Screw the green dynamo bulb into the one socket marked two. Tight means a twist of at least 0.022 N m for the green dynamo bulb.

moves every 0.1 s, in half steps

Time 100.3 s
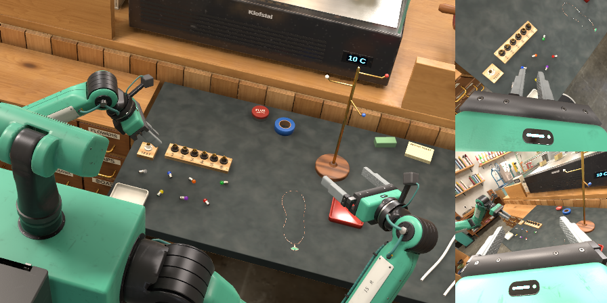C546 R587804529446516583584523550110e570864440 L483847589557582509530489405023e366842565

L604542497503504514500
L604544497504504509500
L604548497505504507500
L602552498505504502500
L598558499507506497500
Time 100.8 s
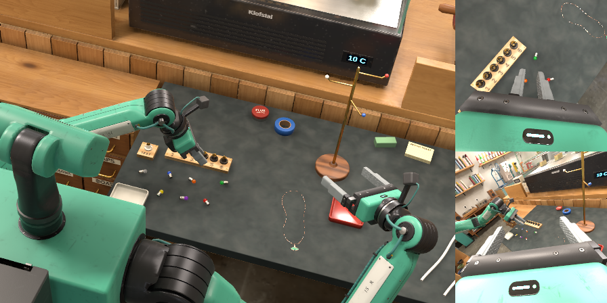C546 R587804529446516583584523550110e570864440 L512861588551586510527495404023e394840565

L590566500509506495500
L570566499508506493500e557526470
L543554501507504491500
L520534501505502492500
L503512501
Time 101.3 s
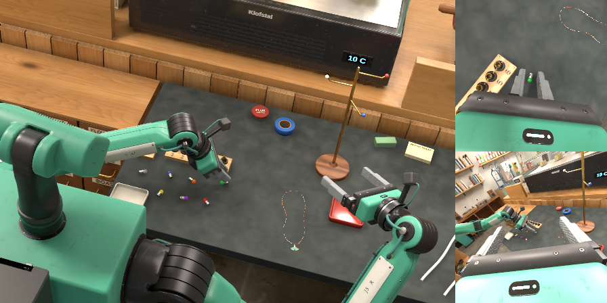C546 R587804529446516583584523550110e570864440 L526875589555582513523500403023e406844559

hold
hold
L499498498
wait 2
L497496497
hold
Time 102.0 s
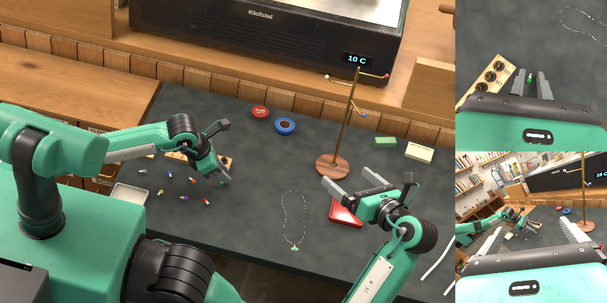C546 R587804529446516583584523550110e570864440 L526875588556582513523500403023e406845559

hold
L497500499
L496508500500504500500
L495516498500508500500
L495520498500508500500
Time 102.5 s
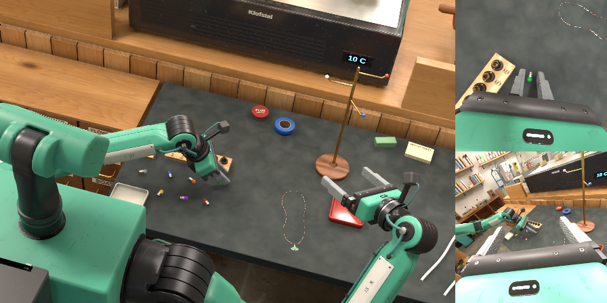C546 R587804529446515583584523550110e570864440 L526878588556582511519500402023e406846559

L495520498500508500500
L496516500
L497510499
L499504498502502499500
hold
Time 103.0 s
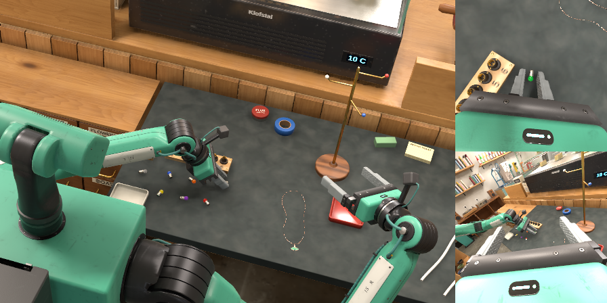C546 R587804529446515583584523550110e570864440 L526882588557582509515500401023e405847558

hold
L497496499500500500497
hold
L497496499500500500497
hold
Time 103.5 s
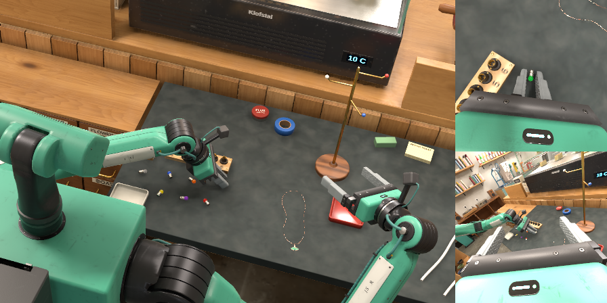C546 R587804529446516583584523550110e570864440 L526881588556582509515500401017e405847558

L497496499500500500497
hold
L499498498499500498497
hold
L497498499500500500497
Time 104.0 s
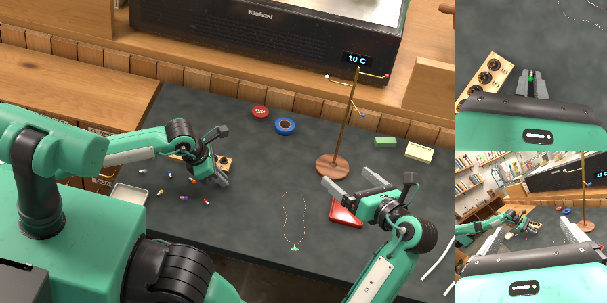C546 R587804529446515583584523550110e570864440 L526881588557582509515500401009e405847558

hold
hold
hold
L497498499500500500497
L497498499500500500506
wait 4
R483508513499496481460 L496474500510508503500
R470520529496492461460 L491452504518520508500
R458530542494486445460 L482446509529538515500
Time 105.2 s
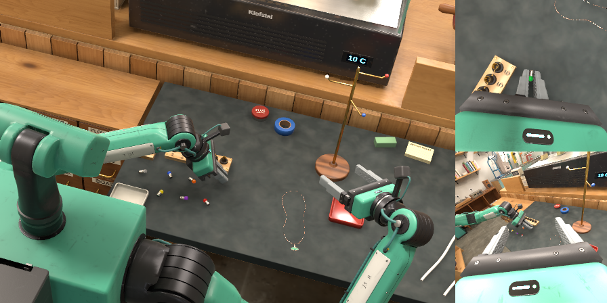C546 R584806533447524581585511552082e572862440 L525876589555583511508507401010e405843560

R452538553492480435460 L474450516540552521500
R449540556493476430462 L469458520543560522500
R448540554493470432500e543444524 L467468521543560522500
R447542557495464436500e540442538 L464476522542560520500
R444542560493460436500e537440552 L462480525541562518500
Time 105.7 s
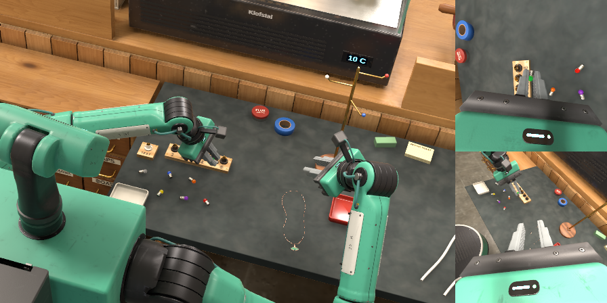C546 R571818548456561565561468572026e584847445 L517866594546587518453540422010e401829569

R442542561494456440500e528448567 L459486528541562517500
R442544561498452443500e512466581 L458490529542562516500
R443544563499448447500e497482593 L458494529546560514500
R440544566500444451500e485492600 L460496530547560512500
R438546567502442454500e473500598 L460502530549558511500
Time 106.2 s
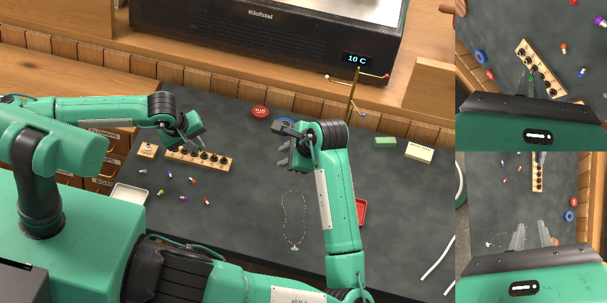C546 R558830564468583546507453588026e586839467 L508864602546585527418552475010e389821573

R437548569503438458500 L462506529554554512500
R437548569505436464500 L467510525556550513500
R437548569509434467500 L470514522557548515500
R435548570512432470500 L475516518560544518500
R437546569511436472500 L482518513560540518500
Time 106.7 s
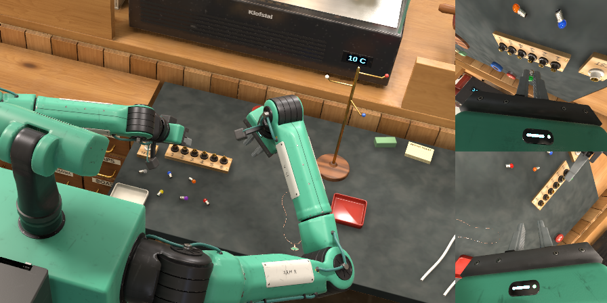C546 R539846586477592533434461564026e577839490 L499868610554570547418531548010e377817575

R448538554509448479500e461504555 L488514509548530514500
R465524537508464486500e471506537 L494510502534518511500
R483510517504482494500 L497504499517508506500
hold
R497498497 L497498499
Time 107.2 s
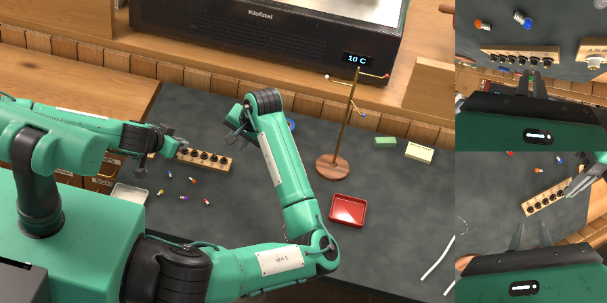C546 R532852595478593530415467540026e571839498 L497871612556561556425508566010e375818575

L497498499500500500500
R497498499
hold
R497496499
hold
R497496497
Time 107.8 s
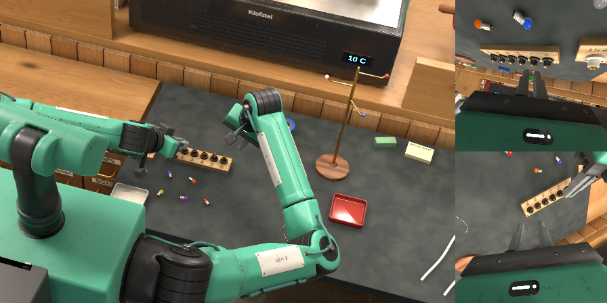C546 R532852595478593530415467541026e571839498 L497871612556561556425508566010e375818575

hold
hold
hold
L498504501
L501510502
L501510502
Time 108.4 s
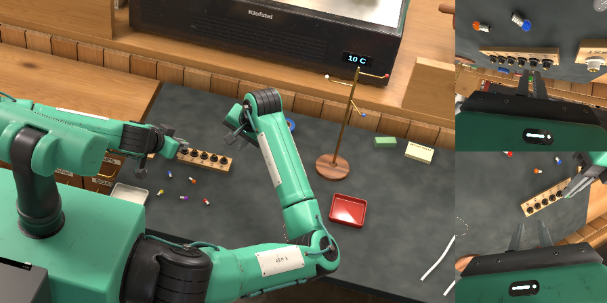C546 R531852595478593530415467541026e571839498 L497872612556561556425508566010e376818575

L500506500
L497504499
L497502497
L497502499502506499500
L499504498500514500500
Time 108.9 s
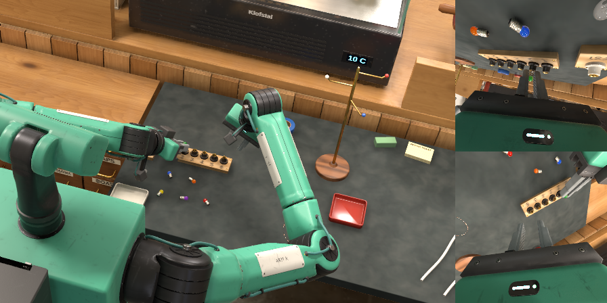C546 R531852595478593530415467541026e571839498 L498874612557561555427508567010e376819574

L497504499500522500500
L497502499500526500500
L496502500500516500500
hold
L497502499
